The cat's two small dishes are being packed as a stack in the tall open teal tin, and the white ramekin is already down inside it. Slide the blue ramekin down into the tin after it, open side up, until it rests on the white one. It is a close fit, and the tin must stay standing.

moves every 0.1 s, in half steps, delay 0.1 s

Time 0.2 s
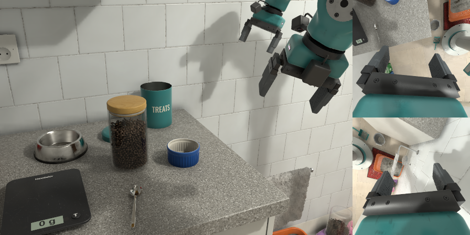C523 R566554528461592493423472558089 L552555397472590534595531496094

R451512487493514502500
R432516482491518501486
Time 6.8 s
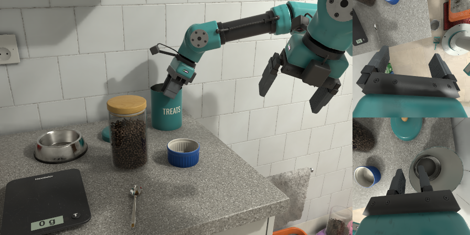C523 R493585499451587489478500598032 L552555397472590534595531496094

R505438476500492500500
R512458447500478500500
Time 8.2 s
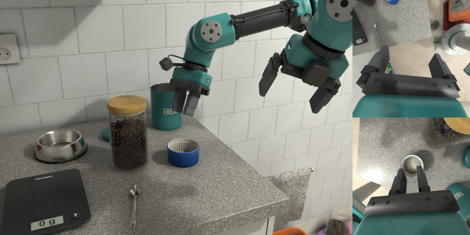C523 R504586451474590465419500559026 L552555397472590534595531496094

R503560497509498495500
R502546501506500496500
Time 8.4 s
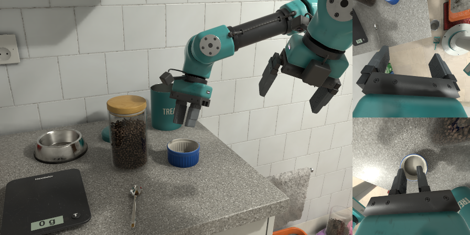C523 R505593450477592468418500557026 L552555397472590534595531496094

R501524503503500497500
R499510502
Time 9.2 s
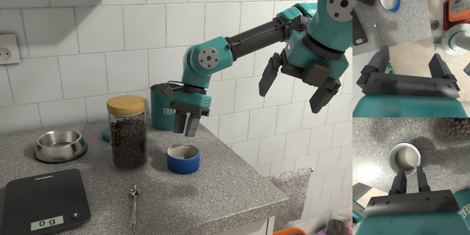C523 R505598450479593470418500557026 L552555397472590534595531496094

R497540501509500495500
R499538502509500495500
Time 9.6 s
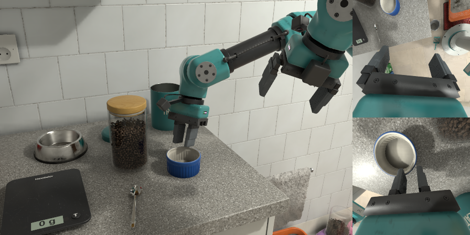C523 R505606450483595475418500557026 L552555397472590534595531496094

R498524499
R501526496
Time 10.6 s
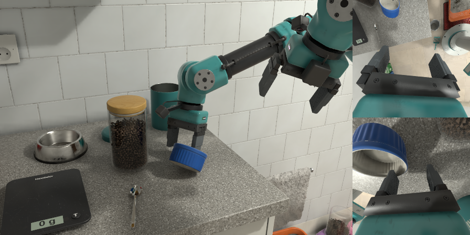C523 R504609450485596477418500557066 L552555397472590534595531496094

R489490485
R489492485
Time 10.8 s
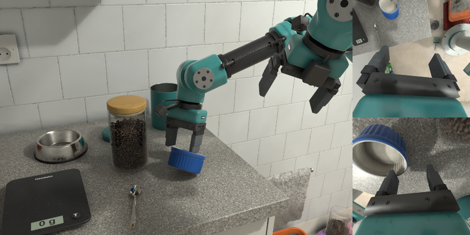C523 R503608449485596477418500557066 L552555397472590534595531496094

R490492483
R491492486
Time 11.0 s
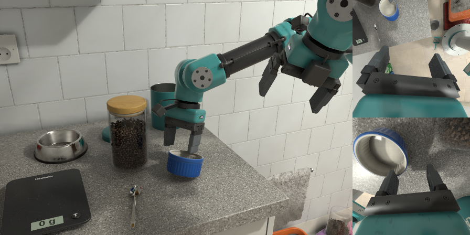C523 R502607447485596477418500557066 L552555397472590534595531496094

R491482486
R490470481500502500483
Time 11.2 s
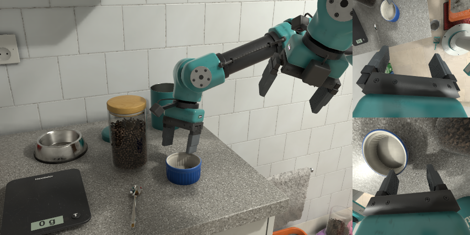C523 R501606445485596477418500557066 L552555397472590534595531496094

R501470466499512504500
R510478452495520507468
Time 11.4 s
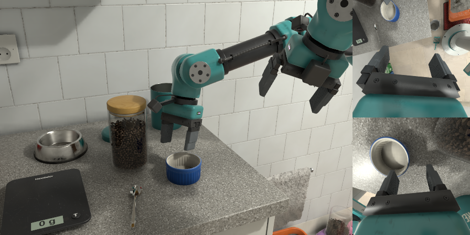C523 R500603444484596477418500558065 L552555397472590534595531496094

R516482448493524506500
R517490453493524506479
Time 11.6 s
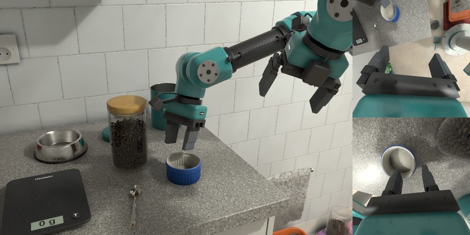C523 R502600437479595477424499565042 L552555397472590534595531496094

R515494463496518505500
R509496478497512503500
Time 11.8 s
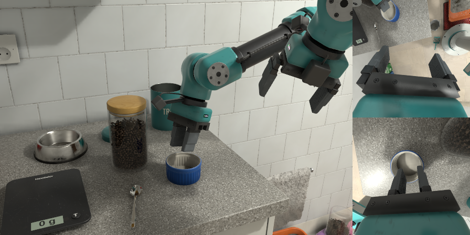C523 R504600432475594477430499572026 L552555397473590534595531496094

R503500488
R502498494499502502500
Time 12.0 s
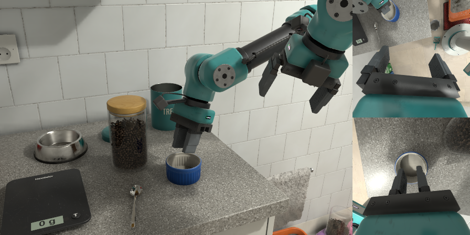C523 R504599431474594477433500574026 L552555397472590534595531496094

R501500498
hold
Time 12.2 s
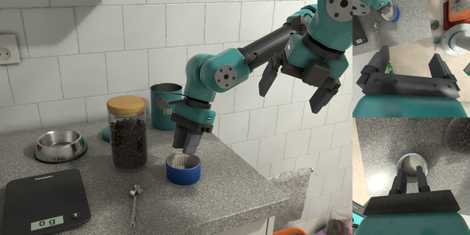C523 R504599430473593477433499574026 L552555397472590534595531496094

hold
hold
R500512500501500498500
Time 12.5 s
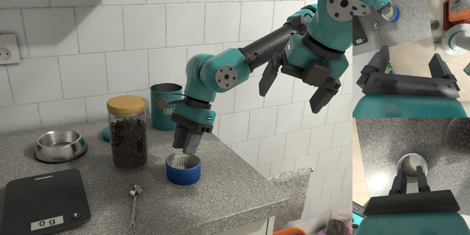C523 R504599430473593477433499574026 L552555397472590534595531496094

R498526499504500495500
R498536499505500493500
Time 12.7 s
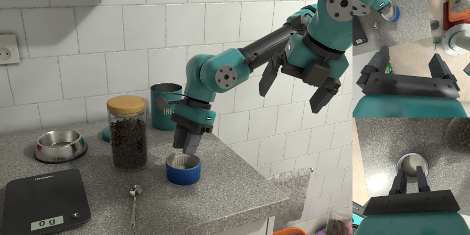C523 R504600430473594477433499574026 L552555397472590534595531496094

R498536499505500493500
R498530499504500495500
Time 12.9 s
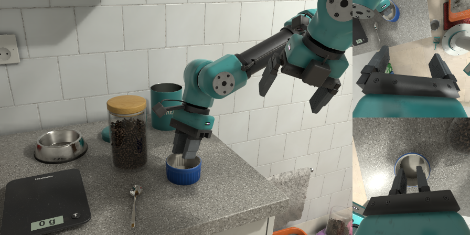C523 R504604430476595479433500574026 L552555397472590534595531496094

R498520499503500497540
R500514500501500496500
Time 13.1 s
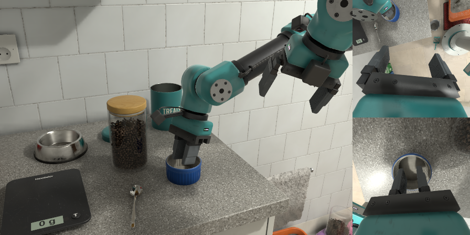C523 R504607430478595480433500574026 L552555397472590534595531496094

R500508500
hold
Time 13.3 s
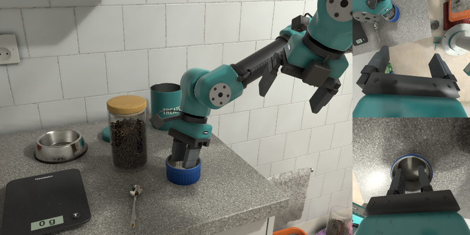C523 R504609430479596481433500574036 L552555397472590534595531496094

hold
hold
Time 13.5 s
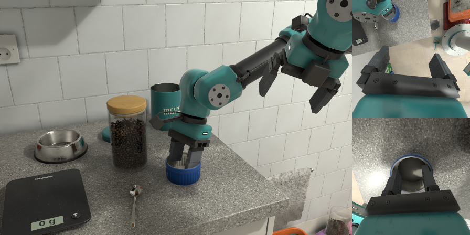C523 R504609430479596481433500574048 L552555397472590534595531496094

hold
hold
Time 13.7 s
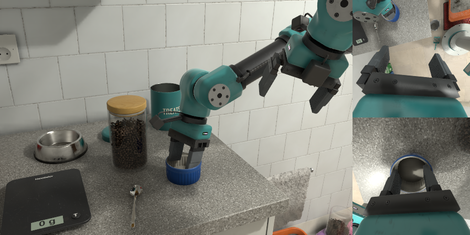C523 R504609430479596481433500574053 L552555397472590534595531496094

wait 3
R501500498
hold
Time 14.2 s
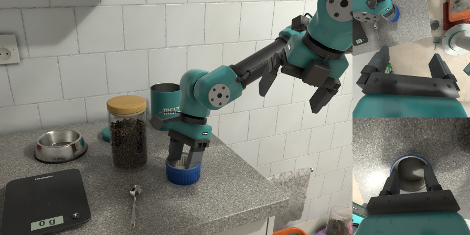C523 R504609430479596481433500574054 L552555397472590534595531496094

hold
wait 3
R500482500
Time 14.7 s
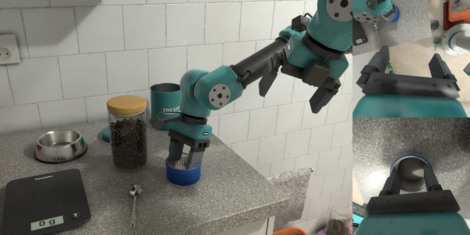C523 R504609430479596481433500574055 L552555397472590534595531496094

R499464502
R499440508500504500500
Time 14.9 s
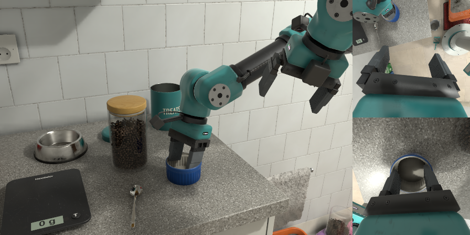C523 R504609430480596481433501574055 L552555397472590534595531496094

R498426516500506500500
R496412526500510500500
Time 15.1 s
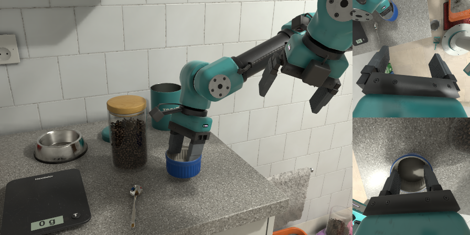C523 R504602430479596481434501575055 L552555397472590534595531496094

R492406536500514500500
R491406544500516500500
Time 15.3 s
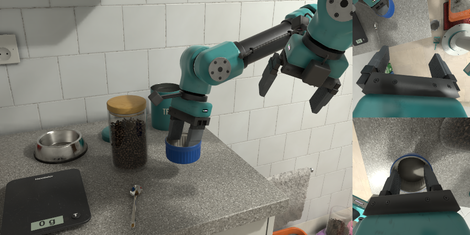C523 R503593433479596482437500577055 L552555397472590534595531496094

R492414553500516500500
R490428569499516502500
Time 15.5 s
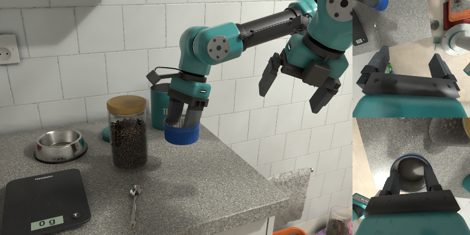C523 R503583438477596483441501581055 L552555397472590534595531496094

R486444583501518503500
R487464594499520502500
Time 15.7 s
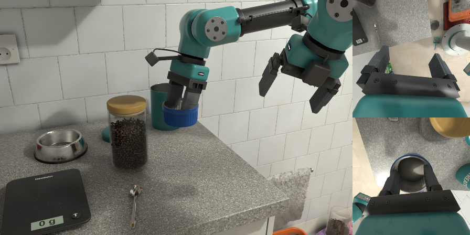C523 R502575445476596484446500584055 L552555397472590534595531496094

R487480598499518504500
R488492601499518504500
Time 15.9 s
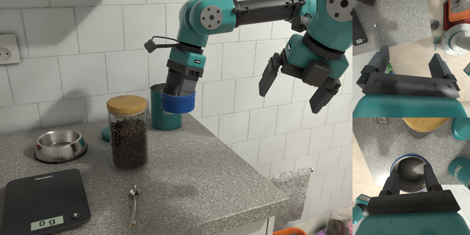C523 R500570455474596486453500588055 L552555397472590534595531496094

R487496603499518504500
R487498603499518504500
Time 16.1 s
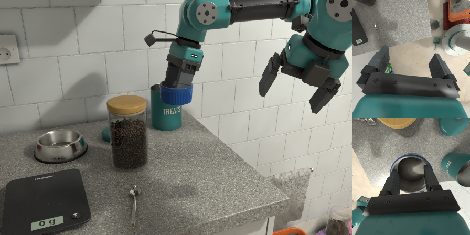C523 R499569466472595487459500591055 L552555397472590534595531496094

R486500600500516504500
R487500604500518504500
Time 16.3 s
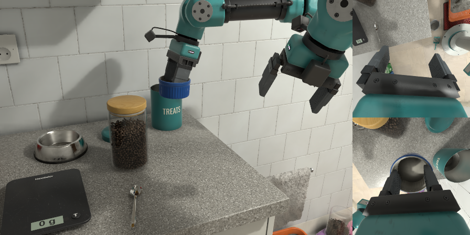C523 R498569474470595488464500593055 L552555397472590534595531496094

R486498600499518504500
R488498590499516502500
